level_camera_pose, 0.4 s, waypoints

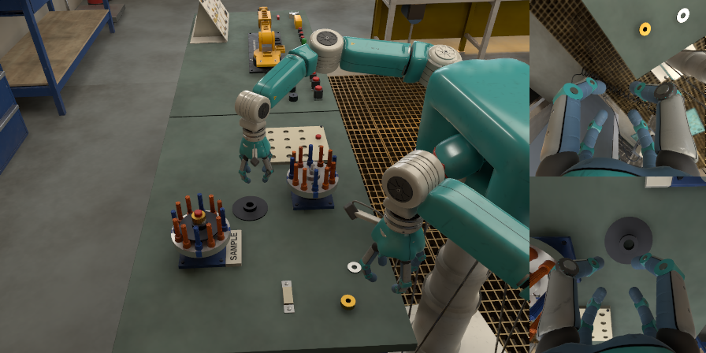R -39 773 991, 1 100 0, -72 0 69, 50, tips 0 -32 123, 32 0 123, 0 31 123, -32 0 123. L 207 632 518, -1 100 0, -19 0 98, 45, tips 0 29 123, 29 0 123, 0 -29 123, -29 0 123. Base. Camera 890, -1 62 78, 100 2 0
R490693498501600500428500569050t500500500i500500500m500500500r500500500 L552658380499600500481500598045t500500500i500500500m500500500r500500500 B500500500

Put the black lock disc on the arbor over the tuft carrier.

R485712495500600500428500569050 L552658380500600500481500598045i501500501m500499501r499500501
